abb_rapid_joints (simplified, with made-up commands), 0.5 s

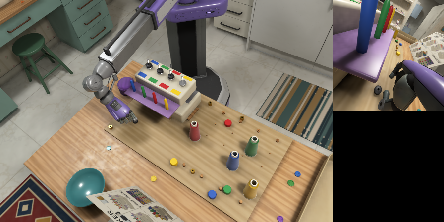R joints 38 85 271 38 -87 -75, 696 -343 68, -13 16 -98, 78 62 0, 17, tips 17 23 104, 17 73 105, 6 36 86, -9 32 79, -18 32 70. Torso joints 693. Base. Camera 1384 -127 1037, -58 -4 -81, 8 99 -11
MoveAbsJ [37.5,84.6,271.0,38.5,-86.6,-75.0], v10, fine, tool0;
g_MoveTo 16.7;
Set_thumb [16.7,22.8,104.2];
Set_index [17.3,73.1,105.0];
Set_middle [5.8,35.8,86.2];
Set_ring [-9.0,31.7,78.5];
Set_little [-18.4,32.3,70.0];
Set_torso [692.7];
Set_base [0.0,0.0,0.0];

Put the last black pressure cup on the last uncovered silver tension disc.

MoveAbsJ [37.4,83.2,270.6,38.5,-85.5,-75.9], v40, fine, tool0;
g_MoveTo 16.6;
Set_thumb [16.6,22.7,104.2];
Set_index [17.2,73.1,105.0];
Set_middle [5.8,35.9,86.3];
Set_ring [-9.2,31.6,77.4];
Set_little [-17.9,32.1,69.6];
